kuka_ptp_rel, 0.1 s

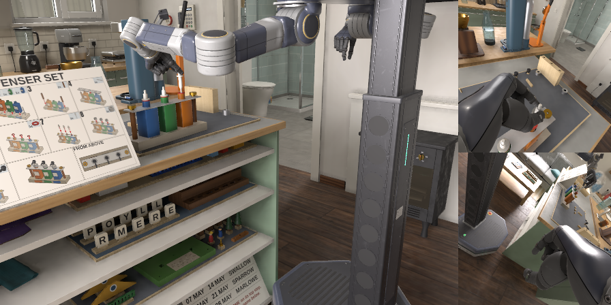R joints 101 88 -74 88 126 -112 -93, 270 -438 1094, 0 0 -100, -4 100 0, 18, tips 15 24 124, 15 70 126, 7 43 74, -10 40 66, -21 39 59. L joints 83 81 -79 77 133 -76 -11, 461 339 1103, -19 -71 -68, -96 28 -2, 2, tips 18 -34 124, 16 -56 125, 7 -45 63, -10 -43 56, -22 -42 51. Torso joints 613. Base. Camera -574 1143 1247, 67 -67 -32, -71 -70 -3

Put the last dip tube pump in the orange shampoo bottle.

R: GRIP(18.0)
L: PTP_REL {A1 0.02, A2 -0.93, A3 -0.57, A4 -0.19, A5 -0.55, A6 0.32, A7 -0.81}
L: GRIP(0.0)
